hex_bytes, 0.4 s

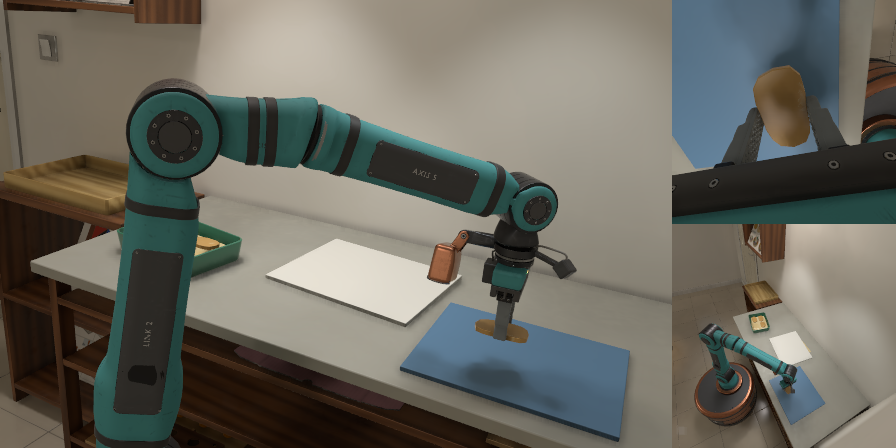R 322 501 946, 1 100 -1, -41 0 -91, 47. Camera 600, 2 33 94, 100 -7 0

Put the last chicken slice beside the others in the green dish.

34F7787FF7F57F585C965
